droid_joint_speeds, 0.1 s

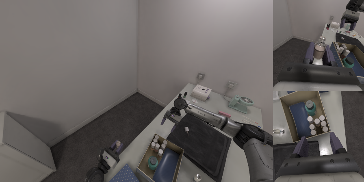R joints 11 71 -14 102 -72 87 -89, 399 -426 199, -9 59 -80, 98 22 5, 62. L joints 33 18 -61 96 86 -11 131, 492 -113 180, 37 -93 0, -93 -37 0, 26. Torso joints 425. Base. Camera 230 -51 768, 64 -46 -61, -58 -81 0

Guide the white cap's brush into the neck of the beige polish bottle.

[-0.06, 0.14, -0.03, -0.55, 0.00, 0.43, -1.04, 0.34, 0.00, 0.00, 0.00, -0.01, 0.01, 0.00, -0.01, 0.78, 0.000, 0.000, 0.000, 0.00]
